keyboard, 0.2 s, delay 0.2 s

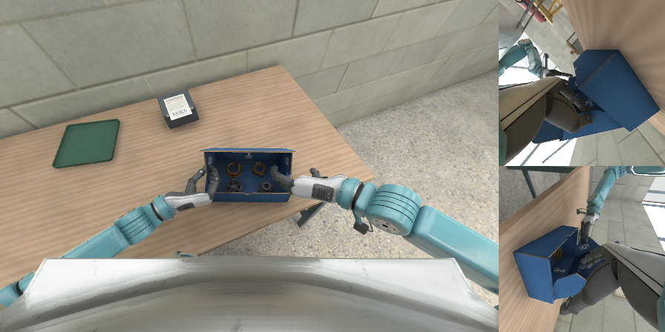R 117 452 242, -16 58 80, -99 -12 -11, 90, tips 15 -6 124, 21 99 125, 4 99 125. L -108 481 266, 30 -2 95, -95 0 30, 0, tips 16 -34 124, 21 -46 124, 5 -47 123. Base. Head 0 60. Camera 594, 0 87 50, 100 0 0

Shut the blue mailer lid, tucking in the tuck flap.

R> d22 r14 w5 k3 q4 l2 L> middle 0 1 0
